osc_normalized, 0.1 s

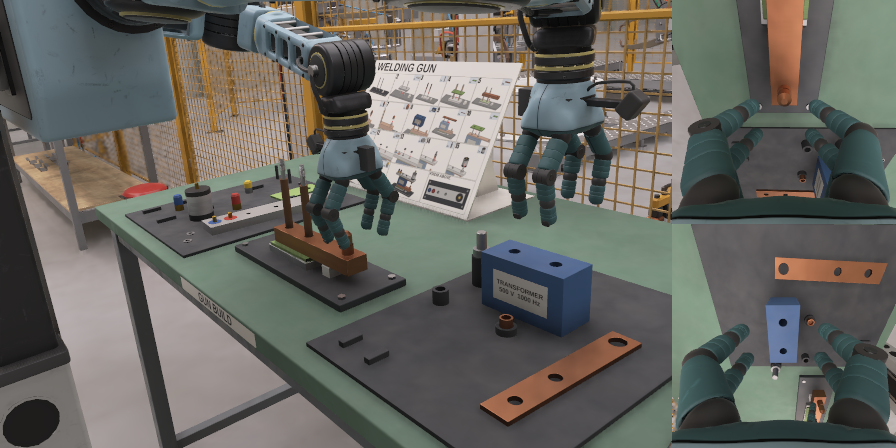R 442 -376 156, 0 0 -100, -100 -1 0, 71, tips 18 -44 131, 19 44 131, -19 44 131, -19 -44 131. L 332 -130 90, 0 0 -100, 100 0 0, 50, tips 18 33 131, 19 -33 131, -19 -33 131, -19 33 131. Base. Camera -129 -778 381, 52 79 -33, 81 -58 -9

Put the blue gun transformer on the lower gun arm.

[0.003, 0.063, -0.085, 0.000, 0.000, 0.000, -0.28, 0.000, 0.000, 0.000, 0.000, 0.000, 0.000, 0.000, 0.000, 0.000, 0.000, 0.000, 0.000, 0.000, 0.005, 0.168, 0.000, 0.000, 0.000, 0.10, 0.000, 0.000, 0.000, 0.000, 0.000, 0.000, 0.000, 0.000, 0.000, 0.000, 0.000, 0.000, 0.000, 0.000, 0.000]
